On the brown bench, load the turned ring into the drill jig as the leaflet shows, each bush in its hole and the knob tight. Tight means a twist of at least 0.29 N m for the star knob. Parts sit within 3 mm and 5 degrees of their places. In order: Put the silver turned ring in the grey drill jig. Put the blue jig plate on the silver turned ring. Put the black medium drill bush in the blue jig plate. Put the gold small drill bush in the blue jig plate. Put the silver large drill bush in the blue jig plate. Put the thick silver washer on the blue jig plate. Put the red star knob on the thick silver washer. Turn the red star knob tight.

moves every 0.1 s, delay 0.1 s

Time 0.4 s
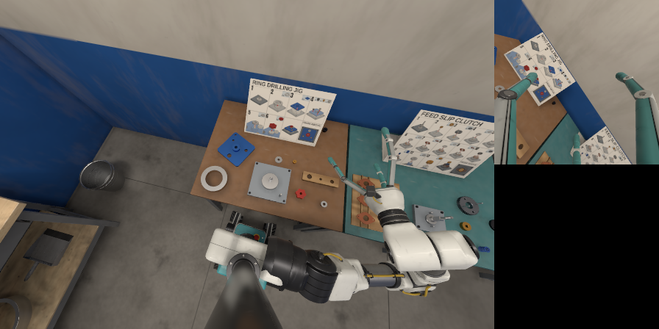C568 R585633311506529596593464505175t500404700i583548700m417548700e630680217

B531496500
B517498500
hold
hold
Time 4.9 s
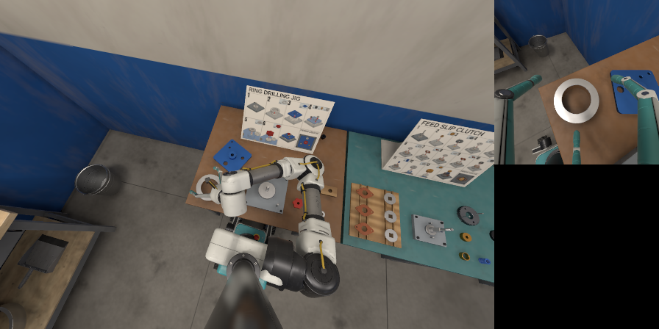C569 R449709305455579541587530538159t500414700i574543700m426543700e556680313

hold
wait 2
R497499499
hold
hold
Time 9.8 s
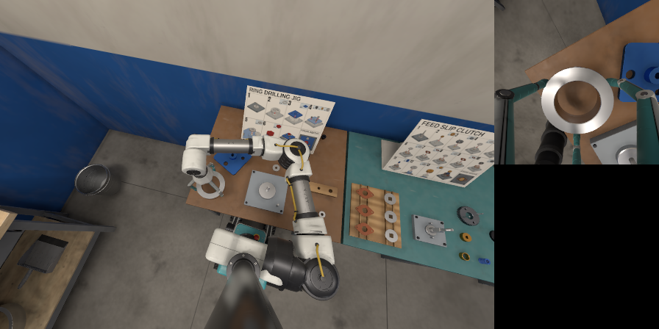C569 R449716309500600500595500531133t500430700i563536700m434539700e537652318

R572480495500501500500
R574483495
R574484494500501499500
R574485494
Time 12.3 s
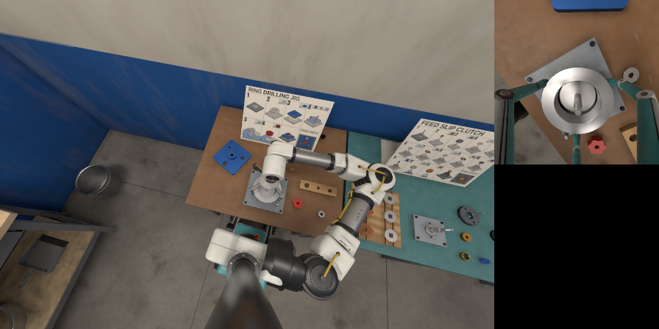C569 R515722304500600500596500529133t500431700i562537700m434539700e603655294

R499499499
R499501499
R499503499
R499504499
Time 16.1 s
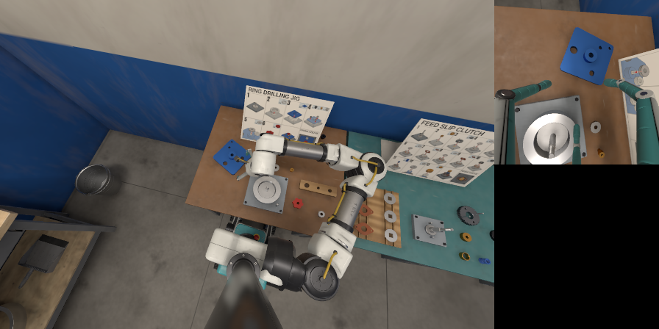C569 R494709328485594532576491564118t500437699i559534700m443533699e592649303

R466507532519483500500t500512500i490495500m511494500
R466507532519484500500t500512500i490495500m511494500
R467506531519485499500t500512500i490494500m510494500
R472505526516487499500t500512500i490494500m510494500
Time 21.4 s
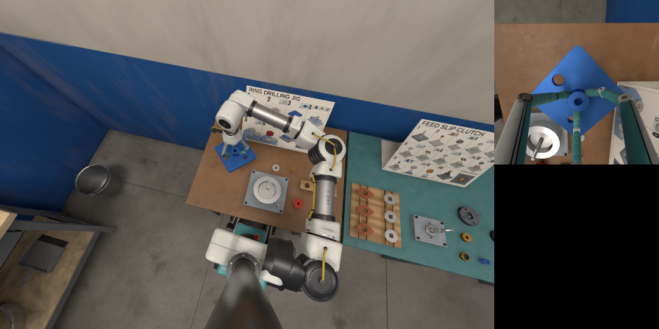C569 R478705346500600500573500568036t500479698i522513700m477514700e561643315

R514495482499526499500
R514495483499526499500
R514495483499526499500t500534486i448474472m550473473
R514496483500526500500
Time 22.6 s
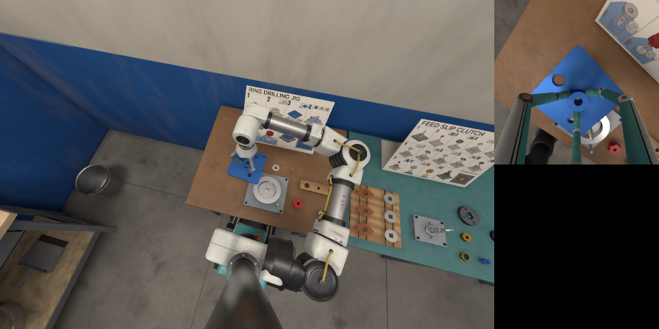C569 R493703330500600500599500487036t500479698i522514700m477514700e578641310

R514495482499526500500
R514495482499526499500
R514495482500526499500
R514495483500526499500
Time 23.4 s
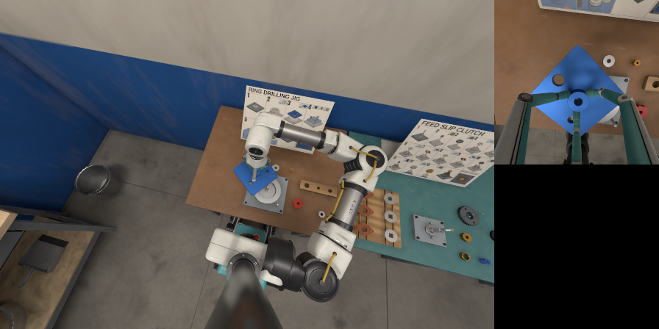C569 R502703320500600500576500435036t500479698i522514700m477514700e589639304

R514495483499526499500e517493488
R514495483499526499500e517495488
R514495483500526500500e519495486
R514495482500526500500e518496486
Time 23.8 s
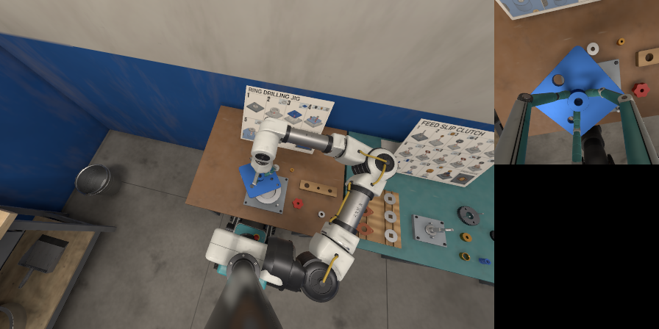C569 R507702314500600500554500416036t500479698i522514700m477514699e594637300

R514495482500526500500e518494485
R513495483499525499500
R513495484499525499500
R512497484499523499500i448475472
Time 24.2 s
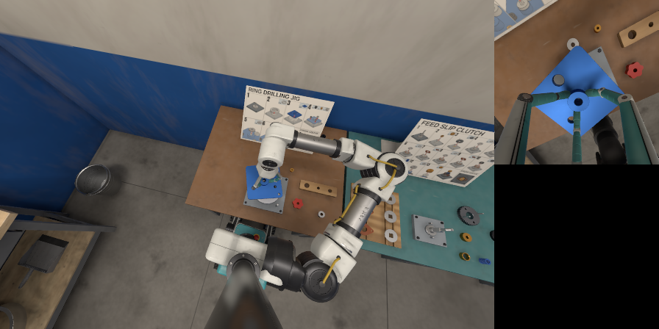C569 R512701308500600500524500403036t500479698i522514700m477514699e600635295

R510502487500519500500
R507508490500513500500
R503508494500508500500
hold
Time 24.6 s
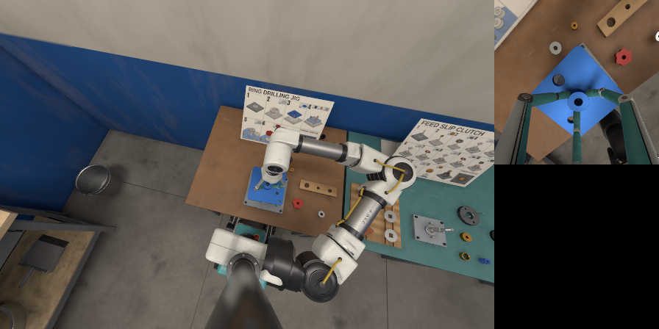C569 R516703305500600500504500400036t500479698i522514700m477514699e603635293

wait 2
Rt500532488i448475472m552474472
hold
R499497500499500500500
R500497502497500500500
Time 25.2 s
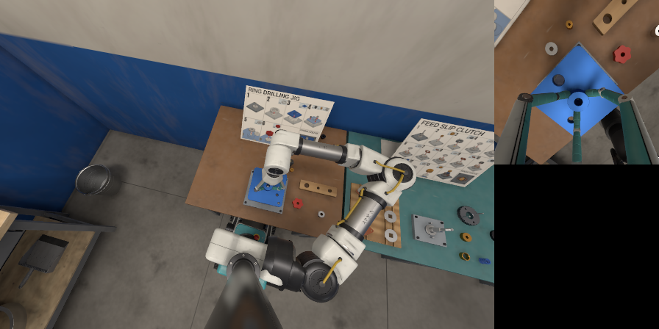C569 R516705304500600500501500400036t500479698i522514700m477514699e603636292

R500498502496500500500
R500500502
R499502500
R499504499
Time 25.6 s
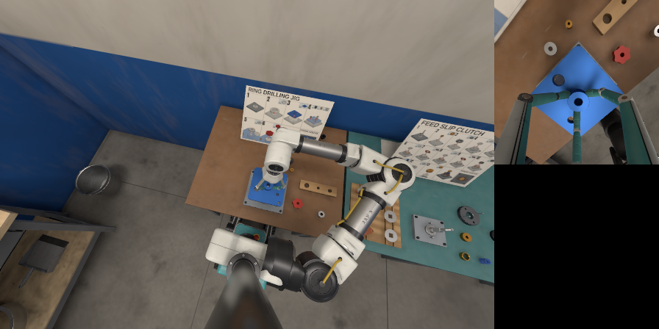C569 R516705305500600496501496400036t500479698i522514700m477514699e603637293

R498504499
R499504499
R498504499
R499504499
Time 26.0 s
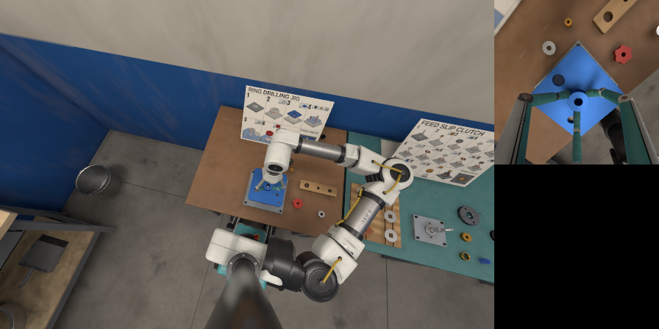C569 R516707305500600496501496400036t500479698i522514700m477514699e603639293

R498504499
R499504499t500531489
R499504499
R499504499
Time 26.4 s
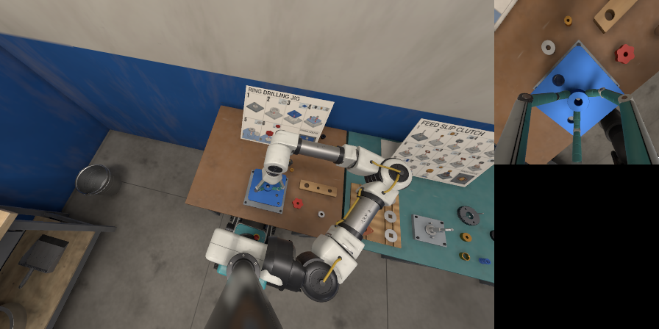C569 R516710305500600496501496400036t500479698i522514700m477514699e603640293

R499504499
R498505499
R498505499i447475471m553475471
R498505499
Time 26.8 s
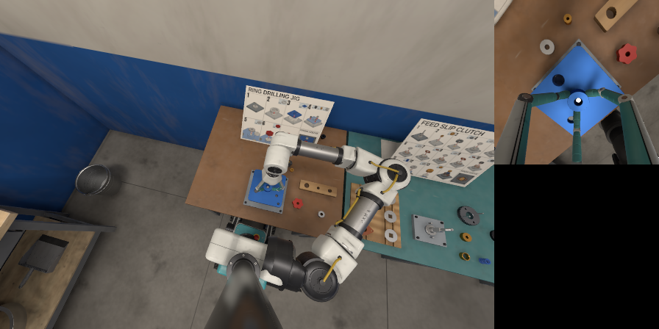C569 R517712305500600496501496400036t500479698i522514700m477514699e603642293

R498504500
R498504499
R498504499
R498504499
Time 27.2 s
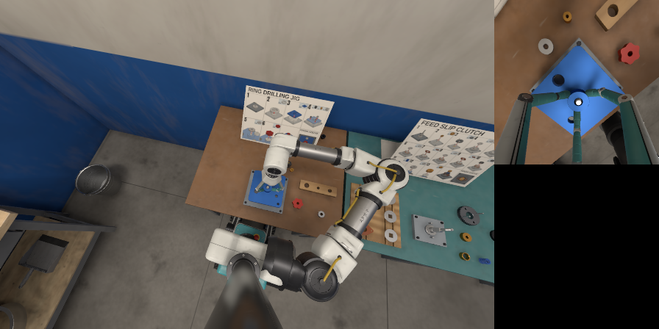C569 R517715305500600496501496400036t500479698i522514700m477514699e603643293

R498504499
R498504499
R498505499
R498505500
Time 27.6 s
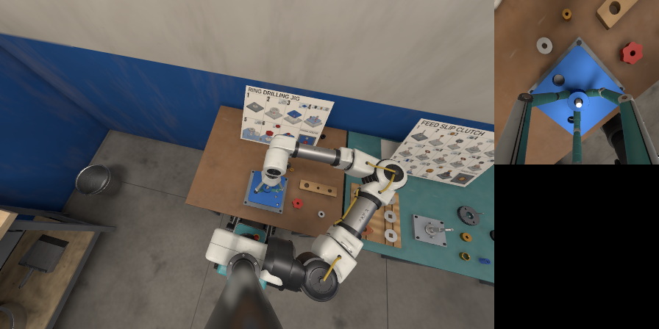C569 R516717305500600496501496400036t500479698i522514700m477514699e603645293

R498505500t500530490i447476472
R498505500
R498505499
R499496500
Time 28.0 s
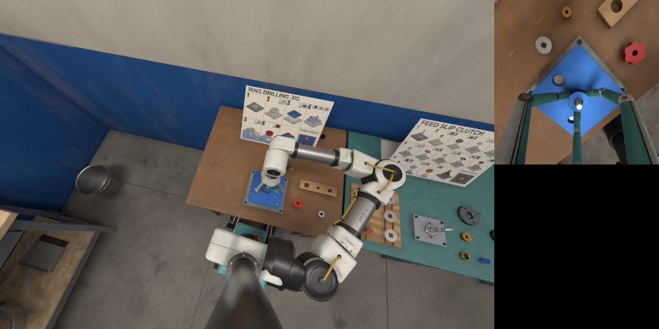C569 R516719305500600496501496400036t500479698i523514700m477514699e603646294

R499496500
hold
R499497499
hold
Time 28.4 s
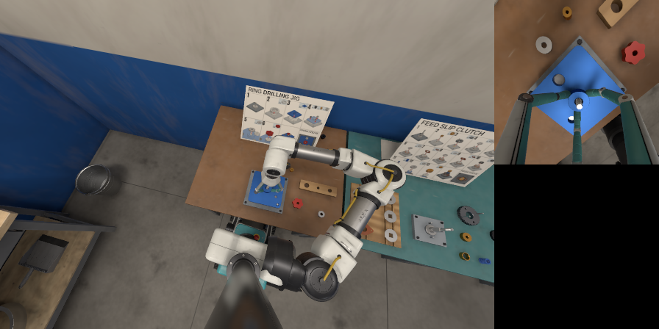C569 R516719305500600496501496400036t500479698i523514700m478514699e603646294

hold
R499500499t500517496i468486488m531485488
Rt500502500i497499500m503499500
Rt500499500i501500500m499500500
R498499499t500499500i501501500m499501500
Rt500498499i501501499m499501499
R499496499t500498500i501501500m499501500
R499484499t500490500i506503500m494503500
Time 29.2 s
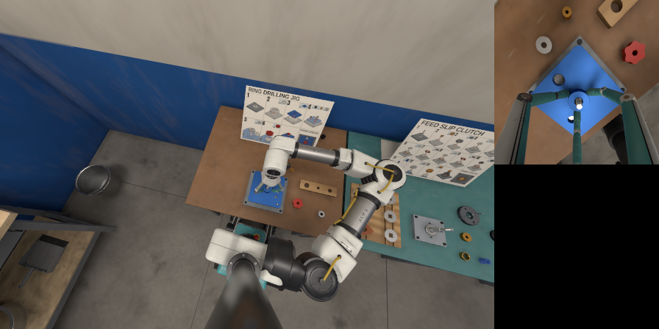C569 R516719305500600496501496400043t500476698i526516700m475516699e603646294

R501470500500501500500t500498501i498498499m501498500
R508460503502505499500t500504500i493495498m506495499
R518457507505509499500t500520496i476485493m523486494
R531468511508515499500t500501500i499499500m501499500
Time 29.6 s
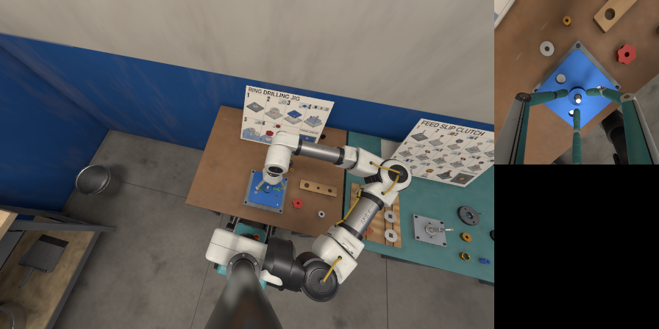C569 R518710305500600497499497400038t500476699i522513699m477513699e604642293

R541480515510519499500i504502502m496502502
R547491517511522499500t500490503
R549496518511523499500i503502501
R548497518512523500500
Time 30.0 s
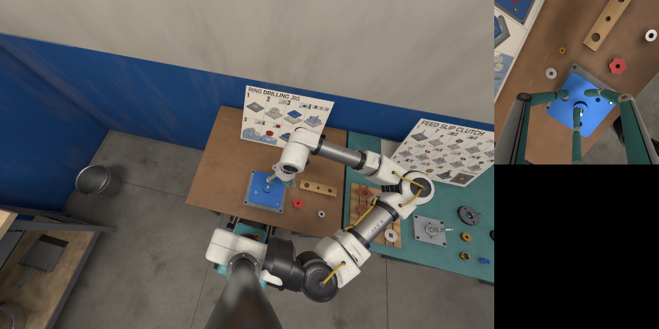C569 R531703311501600508478508403038t500474699i522512699m478513700e613637282

R548498518512523501500e532502450
R548498518512523502500
R549498518512523502500
R549498518512522503500
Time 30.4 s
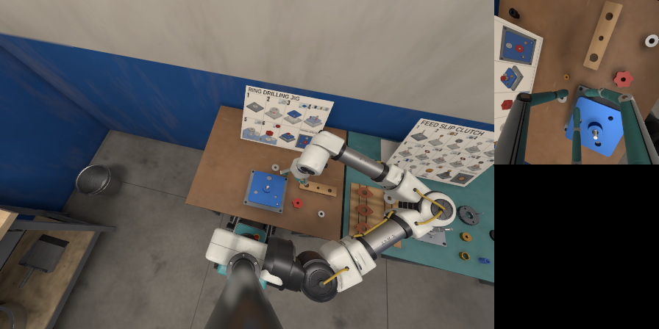C569 R547703318503598520454519414039t500474700i522513699m478513700e623638267

R549498518513522503500
R549498518513522504500
R548498518513522505500
R547499521513522506500
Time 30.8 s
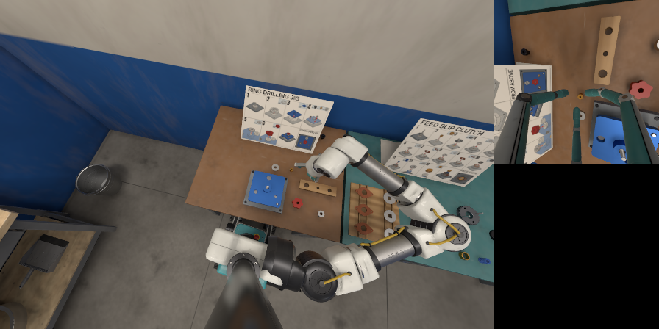C569 R564703325506595532433528431039t500474700i522513699m478513700e630641252

R546500523513521508500
R545502527512521509500
R544503531511521510500
R541506536510521512500
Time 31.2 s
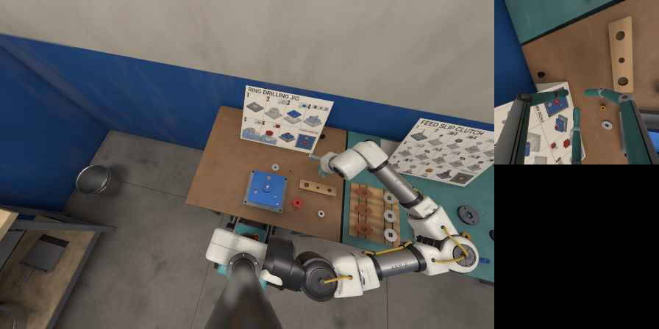C569 R579703334506590543416529453039t500474700i522513699m478513700e633646239

R539507541509520513500e502508488
R536509545509520514500e501508496
R534510549508519515500e500509504
R531512553507519516500e498511514
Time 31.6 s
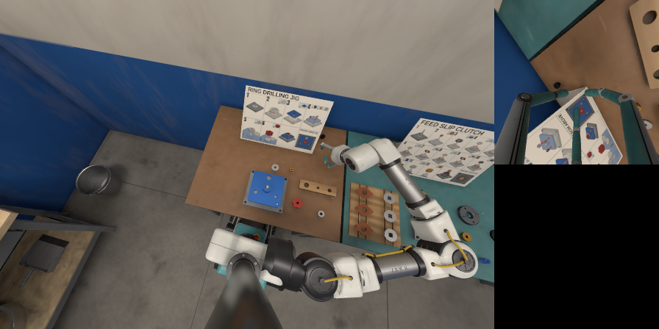C569 R592705347504586551405519476039t500474700i522513699m478513700e634648234

R530513556505518517500e497511520
R527515559504518518500e495511527
R524516559503517518500
R519514552503514516500
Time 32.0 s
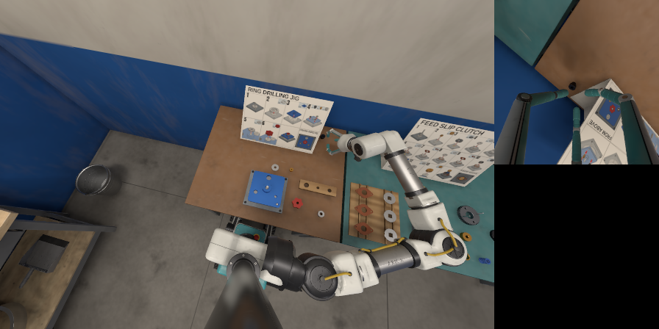C569 R601710366498584555400500497039t500474700i522513699m478513700e633651241

R514510541502511512500
R508506524502507508500
hold
R500500503
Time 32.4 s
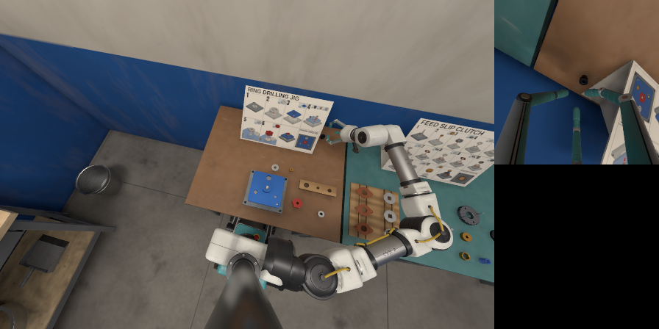C569 R606713378493582556401486508039t500474700i522513699m478513700e630655250

hold
hold
hold
R498501501496500500500
R497504503491500501500
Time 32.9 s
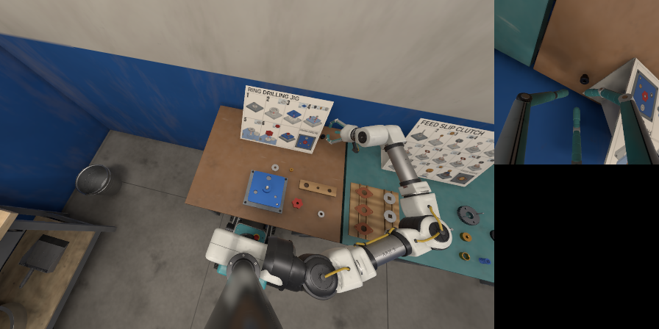C569 R606714379493582557401486509039t500474700i522513699m478513700e630655251

R496508506485501502500
R495511508481501502500
R495512508479501502500
R495513508478501502500
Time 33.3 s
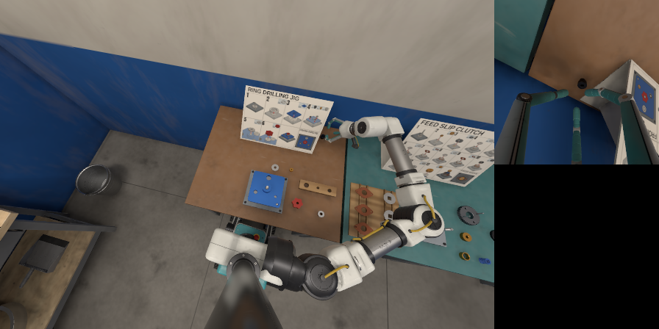C569 R606717380491590543402485512039t500474700i522513699m478513700e627654259

R495513509477501502500
R495514509477501503500
R494516508478501502500
R494518507481501502500
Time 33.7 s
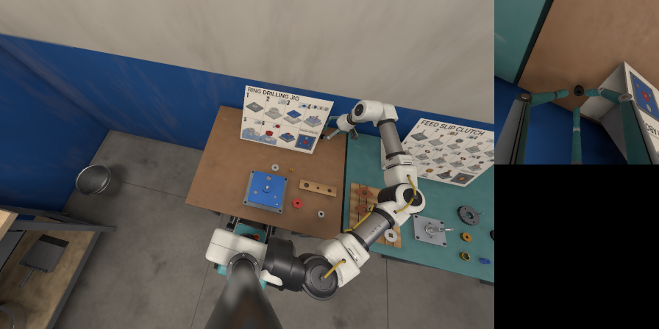C569 R605723382488597519403485517039t500474700i522513699m478513700e618654276

R493520505487501501500
R493521503492501500500
R495515500
R497507499
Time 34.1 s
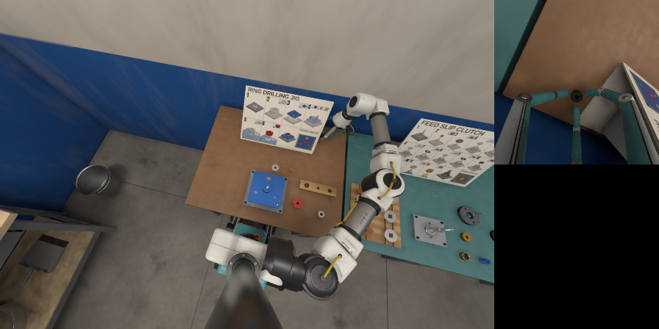C569 R603730382486599504403486520039t500474700i522513699m478513700e608655288

hold
Rt500503500i498499500m503498500
Rt500509500i493496500m508495500
Rt500512500i490494500m511494500
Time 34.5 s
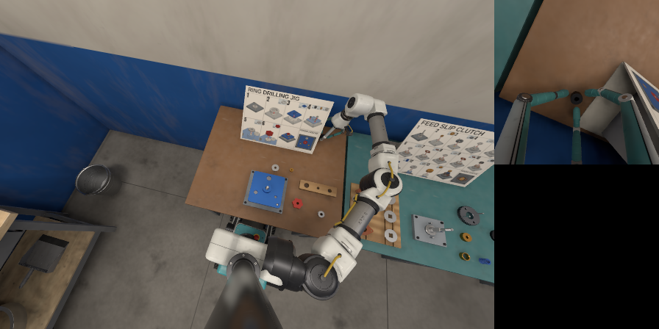C569 R603731382487599504403486520036t500476700i521512699m479512700e607656289

Rt500502499i498499499m502499499
Rt500505498i494496498m507496497
Rt500509496i488493495m513492494
Rt500513496i485491495m516491494
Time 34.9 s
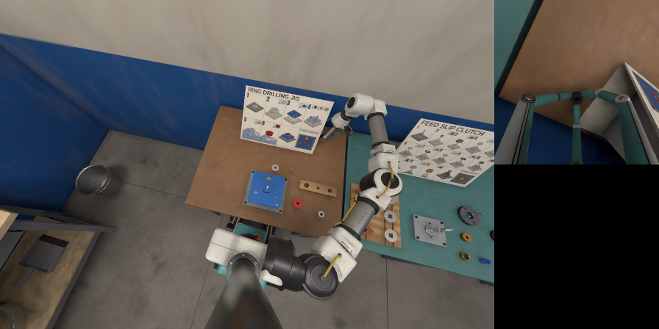C569 R603731382487599504403486520023t500482699i516509699m485509699e607656289

hold
Rt500511497
Ri485492495m514491495
hold
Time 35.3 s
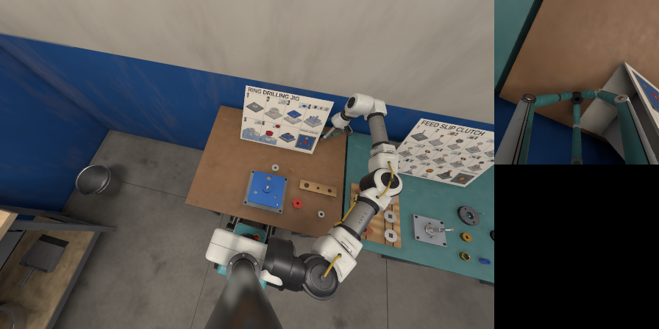C569 R603731382487599504403486520021t500484698i516509699m486509699e607656289

hold
R502485493501499500500
R504472485502497499500
R502464468505493498500
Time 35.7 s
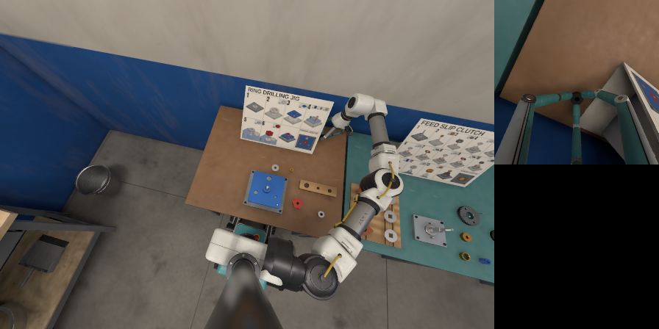C569 R603730381487599504403486520021t500484699i515509699m486508699e608656289

R496465450507488496500
R490469437509484495500
R486471430510481494500e544488425
R482473429510479494500e536489428
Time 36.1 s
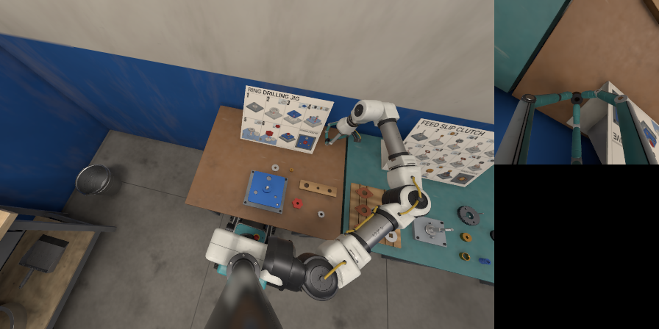C569 R602719367491599511401490506021t500484699i515509699m486508699e620651273

R478474429509478493500
R471476432506477493500
R466477436505477493500
R458480442502476493500
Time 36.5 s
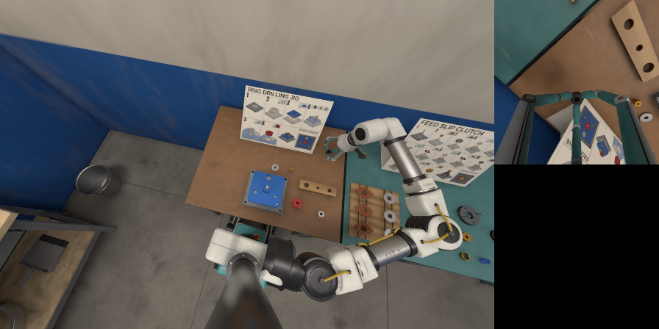C569 R595711346495598520402499481021t500484699i515509699m486508699e630648251

R453482448500475493500
R446486455498475493500
R442489461496475494500e496491511
R437491468495475495500e493489523
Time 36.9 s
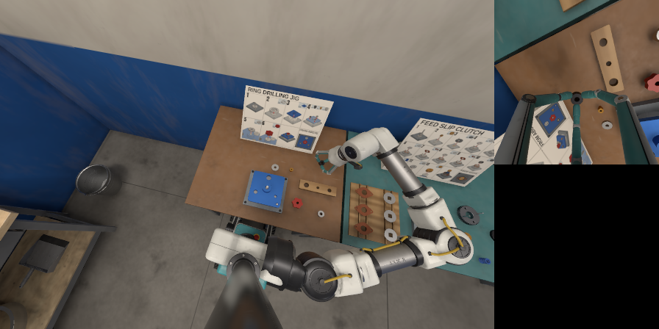C569 R580706330498598520411507455021t500484699i515509699m486508699e632646243

R434493472493475495500
R432494475492475496500
R431495476492475496500m515493495
R431495477492475497500
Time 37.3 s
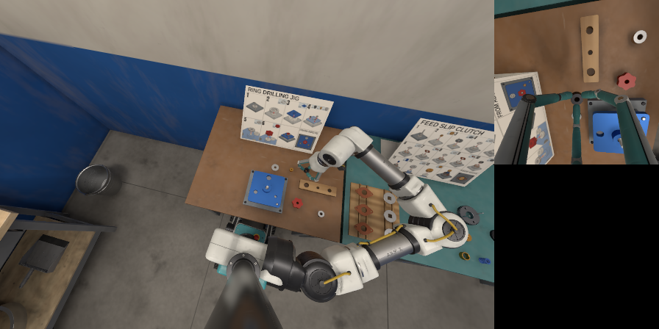C569 R560704321499599513427508432021t500484699i515509699m486508699e629642254

R431495477492475498500
R431495477492475499500e467492554
R431496477492475499500e463492554
R431496477492475500500e458491553
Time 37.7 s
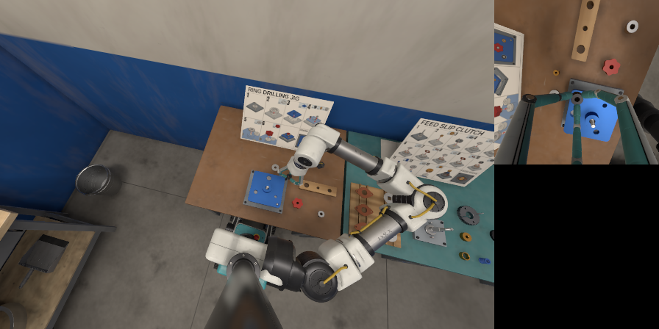C569 R538703313499600504449503414021t500484698i515509699m486509699e620639272

R431496477492475500500
R431497477492476501500
R433499477492476501500
R443512480494480501500t500510497i485492494m514491495
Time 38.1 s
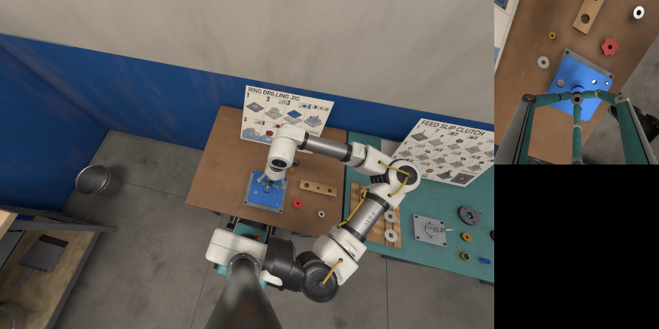C569 R516702305500600495475495403021t500484698i515509699m486509699e605636291

R456526484495484501500
R473534490497490501500
R486535494
R494524497
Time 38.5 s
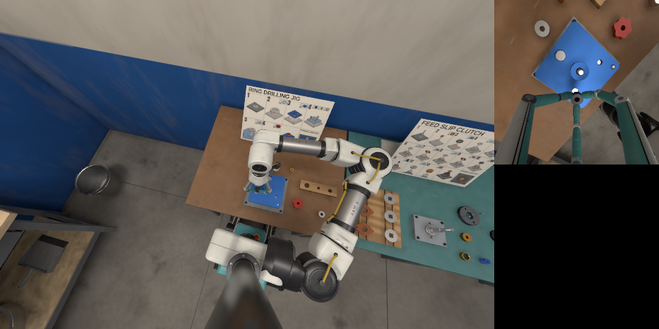C569 R503709300501599489492489401021t500484698i515509699m485508699e592639302

hold
R499504499
hold
hold
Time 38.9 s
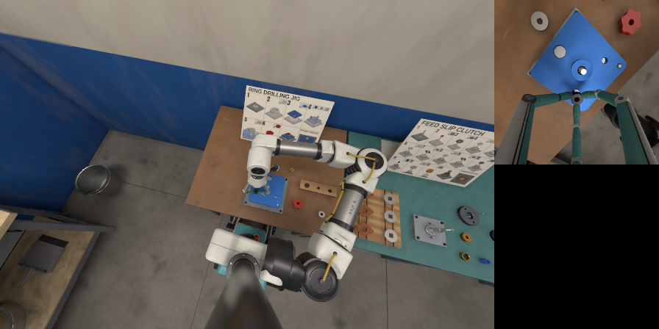C569 R503714300500599489493489401021t500484698i515509699m485508699e591643303

hold
R499500500500500501500
R499501499501500502500
R500503499
R500504499
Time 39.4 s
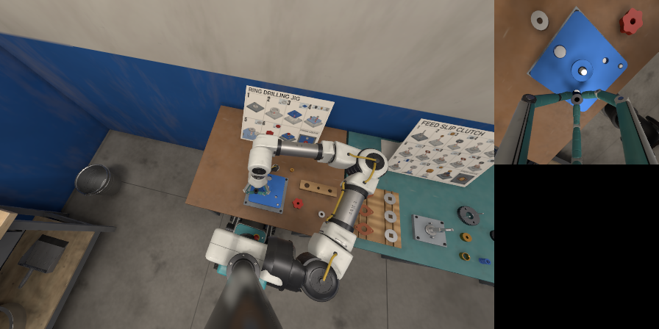C569 R503715300499599490493489401021t500484698i515509699m485508699e591644303

R499505499
R499506500
R499507500
R499508500
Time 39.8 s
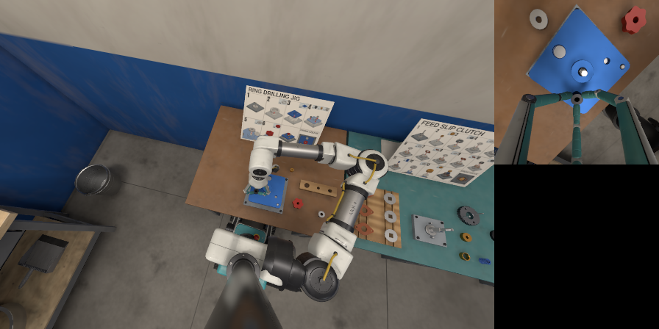C569 R503717300498599490493490401021t500484698i515509699m485508699e592645303

R498507499m516492494
R498507499
R498507499
R499499499
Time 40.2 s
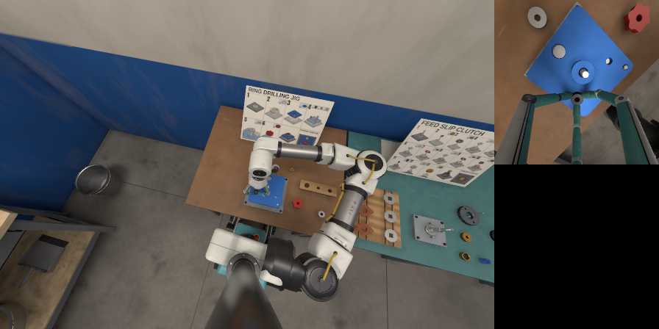C569 R503719300498599490493490401021t500484698i515509698m486509699e592646303

hold
hold
hold
hold
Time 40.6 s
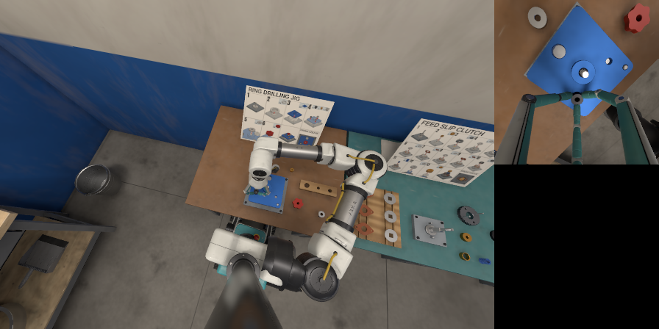C569 R503719300498599490493490401021t500484698i515509698m486509699e592646303

hold
Rt500509498m514492495
Rt500504499i493496498m507496498
R498500499501501500500t500500499i500500501m500500501
Rt500499500i501501500m499501500
R498499499500500500500t500499500i501501500m499501500
Rt500498500i501501499m498501499
